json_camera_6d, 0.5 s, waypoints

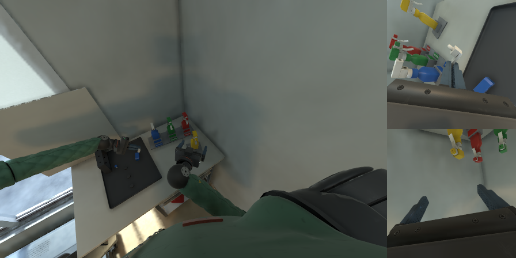R 3 86 661, 28 -43 86, -95 -23 19, 110. L -382 131 894, 80 24 55, -43 86 26, 4. Base. Camera 901, 0 -66 -75
{"right": {"position": [0.003, 0.086, 0.661], "rotation": [-0.111, 0.872, 0.478, -0.955, -0.227, 0.193], "gripper": 0.110}, "left": {"position": [-0.382, 0.131, 0.894], "rotation": [0.412, 0.445, -0.795, -0.430, 0.864, 0.260], "gripper": 0.004}, "base": [0.000, 0.000, 0.000]}

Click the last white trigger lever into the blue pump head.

{"right": {"position": [0.002, 0.086, 0.661], "rotation": [-0.111, 0.871, 0.478, -0.955, -0.227, 0.193], "gripper": 0.110}, "left": {"position": [-0.355, 0.099, 0.909], "rotation": [0.477, -0.195, -0.857, 0.009, 0.976, -0.217], "gripper": 0.000}, "base": [0.000, 0.000, 0.000]}
